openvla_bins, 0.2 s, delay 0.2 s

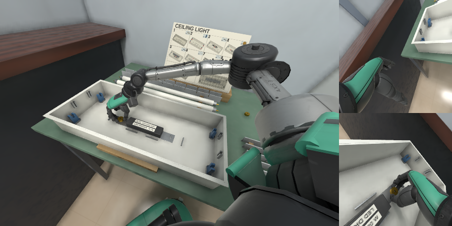R -219 24 510, -8 69 72, -99 1 -13, 17, tips 14 32 124, 24 65 125, 5 64 125, -10 40 59, -21 40 53. L -468 101 238, -9 69 72, 52 65 -56, 96, tips 15 12 123, 21 -106 124, 4 -106 125, -13 -107 122, -28 -104 102. Base. Head -32 37. Camera 426, 10 -69 -72

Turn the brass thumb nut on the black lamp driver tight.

128 129 128 123 165 166 4 128 128 128 128 128 128 128 128 128 128 129 127 128 128 128 128 128 128 128 128 128 255 128 128 128 128 128 128 128 128 128 128 128 128 128 128 128 128 128 128 128 128
